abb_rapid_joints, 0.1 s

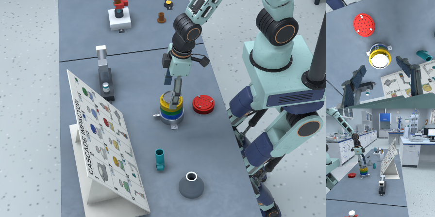R joints -12 8 3 134 -8 27 21, 403 78 920, 21 -1 -98, 0 100 -1, 104. Torso joints 321. Base. Camera 552 1170 2068, -7 -66 -74, -99 15 -3
MoveAbsJ [-11.8,7.6,2.6,134.3,-8.0,26.9,21.4], vmax, fine, tool0;
g_MoveTo 104.0;
Set_torso [321.1];
Set_base [0.0,0.0,0.0];

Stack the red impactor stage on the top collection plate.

MoveAbsJ [-11.4,5.1,2.8,134.7,-6.6,30.0,20.7], vmax, fine, tool0;
Set_base [-0.2,0.2,0.0];
